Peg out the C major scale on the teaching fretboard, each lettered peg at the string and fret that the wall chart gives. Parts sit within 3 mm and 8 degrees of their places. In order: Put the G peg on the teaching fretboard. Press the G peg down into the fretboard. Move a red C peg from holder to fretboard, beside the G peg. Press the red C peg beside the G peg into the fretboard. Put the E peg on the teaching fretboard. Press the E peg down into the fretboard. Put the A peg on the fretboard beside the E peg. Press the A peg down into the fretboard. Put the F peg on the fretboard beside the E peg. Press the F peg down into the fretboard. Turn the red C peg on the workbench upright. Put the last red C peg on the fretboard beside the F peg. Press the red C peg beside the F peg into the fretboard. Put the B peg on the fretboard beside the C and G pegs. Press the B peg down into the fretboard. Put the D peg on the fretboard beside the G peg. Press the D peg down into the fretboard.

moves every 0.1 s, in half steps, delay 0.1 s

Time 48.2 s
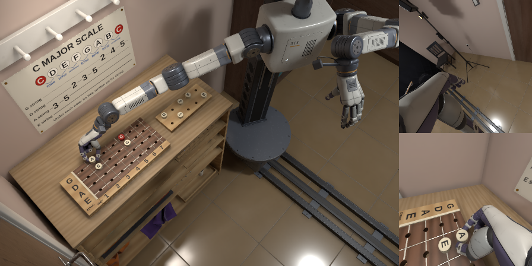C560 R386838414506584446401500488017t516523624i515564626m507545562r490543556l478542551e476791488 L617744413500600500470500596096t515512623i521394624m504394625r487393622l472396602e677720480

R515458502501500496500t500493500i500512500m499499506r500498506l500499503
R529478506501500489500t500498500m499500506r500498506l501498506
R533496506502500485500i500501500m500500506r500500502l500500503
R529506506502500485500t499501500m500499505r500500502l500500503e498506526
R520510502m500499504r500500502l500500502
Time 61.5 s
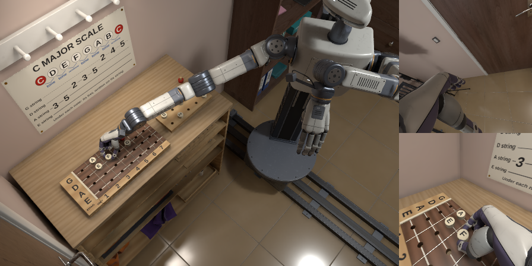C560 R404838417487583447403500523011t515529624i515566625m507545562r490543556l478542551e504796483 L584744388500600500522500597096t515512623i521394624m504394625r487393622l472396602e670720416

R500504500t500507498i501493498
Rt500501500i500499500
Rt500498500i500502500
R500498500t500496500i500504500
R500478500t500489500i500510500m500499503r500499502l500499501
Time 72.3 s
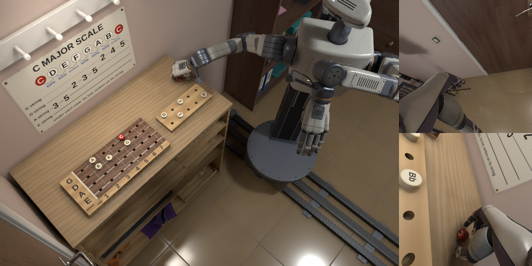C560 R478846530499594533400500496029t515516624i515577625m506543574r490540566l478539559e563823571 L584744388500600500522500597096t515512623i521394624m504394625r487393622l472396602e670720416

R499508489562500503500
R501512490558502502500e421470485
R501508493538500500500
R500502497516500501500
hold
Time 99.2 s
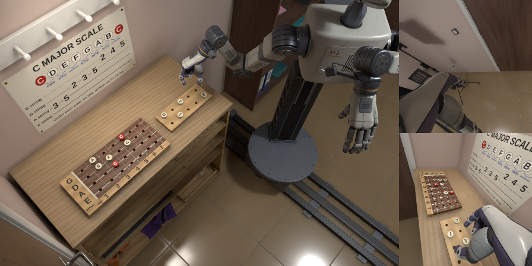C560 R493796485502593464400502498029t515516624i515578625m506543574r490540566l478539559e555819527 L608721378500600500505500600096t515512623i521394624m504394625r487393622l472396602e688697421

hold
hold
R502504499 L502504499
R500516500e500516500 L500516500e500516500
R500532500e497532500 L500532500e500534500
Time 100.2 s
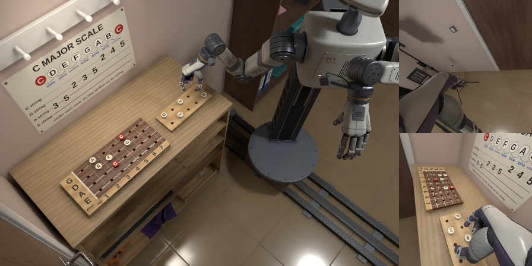C560 R493808485503593464400502498029t515516624i515578625m506543574r490540566l478539559e557830527 L608733379500600500505500600096t515512623i521394624m504394625r487393622l472396602e688708420

R500542500e498542501 L500542500e500542500
R500542500e498542501 L500542500e498542501
R500532500e487538500 L500532500e495538504
R500514500e484522499 Le495524504
hold
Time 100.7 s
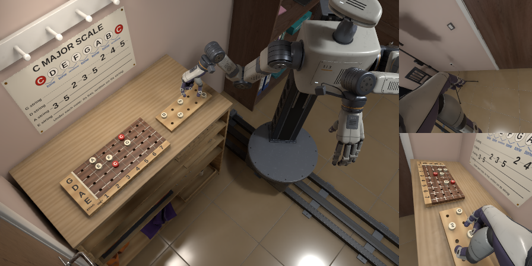C560 R493818485503593464400502498029t515516624i515578625m506543574r490540566l478539559e556841527 L608743379500600500505500600096t515512623i521394624m504394625r487393622l472396602e688719420

hold
hold
hold
R511514524500498500500e534502524
R521528550498496501500e567508534
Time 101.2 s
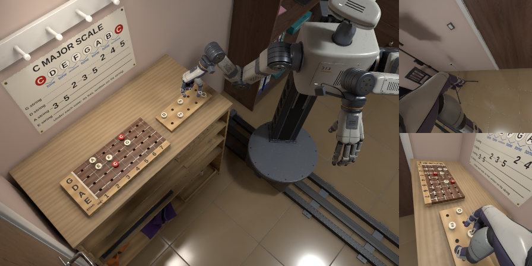C560 R493819485503593464400502498029t515516624i515578625m506543574r490540566l478539559e555842527 L608743379500600500505500600096t515512623i521394624m504394625r487393622l472396602e688720421

R534538570497494502500
R543542575497492502500
R546546566497492502500
R544546550498494501500e592514479
R535546529498496501500e566522451
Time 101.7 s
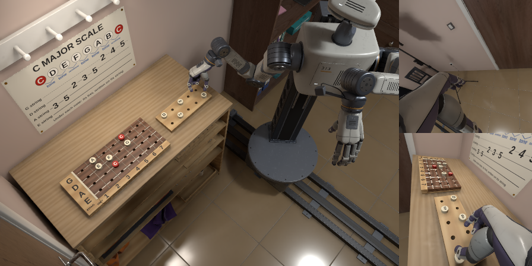C560 R502828501503592462400500492029t515516624i515578625m506543574r490540566l478539559e578845533 L608743379500600500505500600096t515512623i521394624m504394625r487393622l472396602e688720421

R526542510e541522443 L499502498
R514526502499498498500e521514461
R504508499
hold
hold
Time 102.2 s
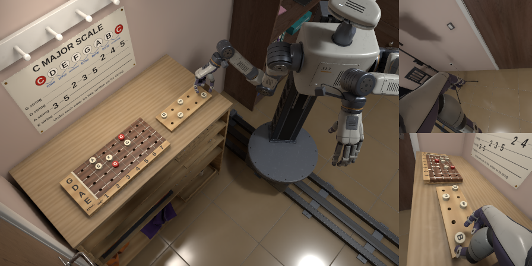C560 R507836504504592461401500490029t515516624i515578625m506543574r490540566l478539559e589848523 L608744379500600500505500600096t515512623i521394624m504394625r487393622l472396602e688720421

R499510498t500504500i500496500e503504488
R498522494e506508472
R498526494t500504500i500496500e509510465
R499522496501500502500t500504500i500496500e506510465
R499514498t500504500i500496500e500508470
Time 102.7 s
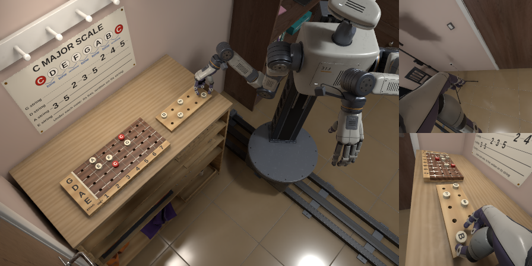C560 R507839504504592461401500490024t515520624i515574625m506543574r490540566l478539559e590850519 L608744379500600500505500600096t515512623i521394624m504394625r487393622l472396602e688720421

R500508500t500504500i500496500e495506474
R500504500t500504500i500496500e493504478
Rt500504500i500496500e490504477
Rt500504500i500496500e488504479
R500494500t500504500i500496500e484504479
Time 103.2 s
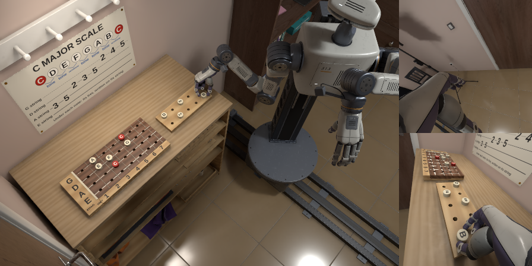C560 R507842504504592461401500490015t515526624i515568625m506543574r490540566l478539559e589852512 L608744379500600500505500600096t515512623i521394624m504394625r487393622l472396602e688720421

R500476500t500499500i500496500e469502486
R496456498t500503499i500497499e459496519
R479438489t501508498i501493498m500500497r500500498l501500498e447486566
R459432476t501514497i501491497r500500497e435472599
R430450453t501512497m500500497r500500497l501500497e416468578
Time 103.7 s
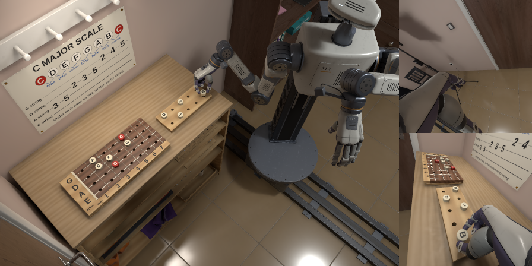C560 R506834503503592461401499490013t515526624i515565625m506543574r490540565l479539559e581851515 L608744379500600500505500600096t515512623i521394624m504394625r487393622l472396602e688720421

R409476434i501490497m500500497r500500497
R396492424m500500497r500500497l501500498e405474511
R389496422500500500500m500500497r500500497l500500498e408470505
R391500425e410470489
R391500428m500500497r500500497l500500498
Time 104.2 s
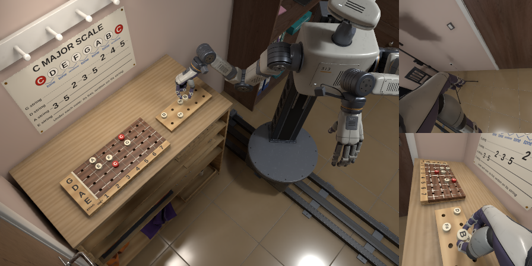C560 R483826487505592462401501489012t515528624i515566625m507544569r490540561l479539555e557843526 L608744379500600500505500600096t515512623i521394624m504394625r487393622l472396602e688720421

R390500426
R390500423m500500497r500501498l500501498
R390502423
R390500426t500511497m500501498r499501499l500501499
R390500426e428454440
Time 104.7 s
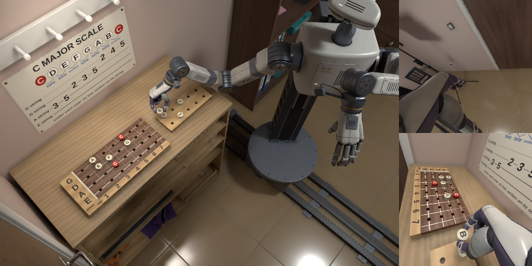C560 R454827467505592462401501489012t515528624i515566625m507544565r491541558l479540552e534834516 L608744379500600500505500600096t515512623i521394624m504394625r487393622l472396602e688720421

R390500426m500501499r500501499l500501499e430448436
R391500425
R390500423
R395502427i502489497r499501499
R400504430498500501500
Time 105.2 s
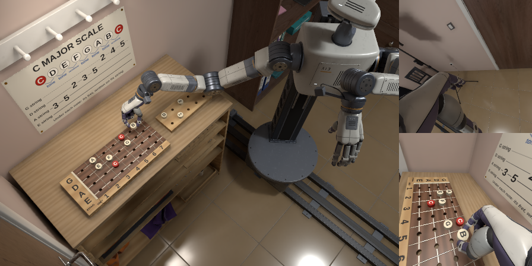C560 R426827448505592462401501489012t515528624i515566625m507545563r490542557l478541551e515818501 L608744379500600500505500600096t515512623i521394624m504394625r487393622l472396602e688720421

R413512441
R428520450
R453532468e481436459
R477536487
R493528498500500503500
